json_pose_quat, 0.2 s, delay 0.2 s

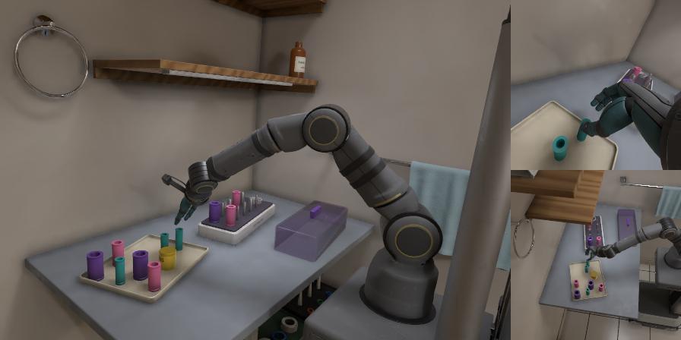R 631 105 100, 43 21 -88, 44 -90 0, 33, tips 13 17 104, 18 62 105, 3 63 105. Base. Camera -79 692 466, 60 -77 -23, -78 -62 6
{"arm": {"position": [0.631, 0.105, 0.100], "rotation": [0.055, -0.943, -0.222, -0.243], "gripper": 0.033, "thumb": [0.013, 0.017, 0.104], "index": [0.018, 0.062, 0.105], "middle": [0.003, 0.063, 0.105]}, "base": [0.000, 0.000, 0.000]}

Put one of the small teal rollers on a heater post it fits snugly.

{"arm": {"position": [0.630, 0.109, 0.092], "rotation": [0.057, -0.942, -0.225, -0.243], "index": [0.018, 0.063, 0.105]}}
